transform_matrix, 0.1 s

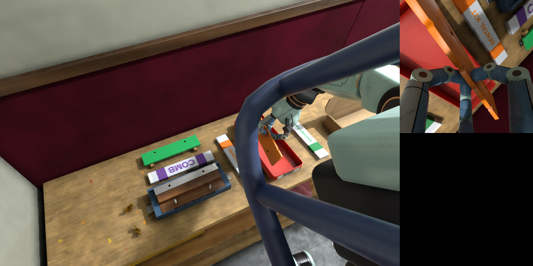R 457 3 101, 7 41 -91, 88 40 25, 4, tips 0 -8 132, 14 8 133, -6 2 133. Base. Camera 2 374 783, 61 -18 -77, -31 -95 -3
matrix: -0.464 0.883 0.070 0.457 0.821 0.399 0.409 0.003 0.333 0.247 -0.910 0.101; gripper: 0.004; thumb: 0.000 -0.008 0.132; index: 0.014 0.008 0.133; middle: -0.006 0.002 0.133
base: 0.000 0.000 0.000

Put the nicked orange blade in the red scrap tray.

matrix: -0.570 0.821 -0.017 0.462 0.734 0.519 0.439 -0.012 0.369 0.237 -0.898 0.096; gripper: 0.000; thumb: 0.000 0.000 0.127; index: 0.002 0.001 0.125; middle: 0.005 -0.003 0.124
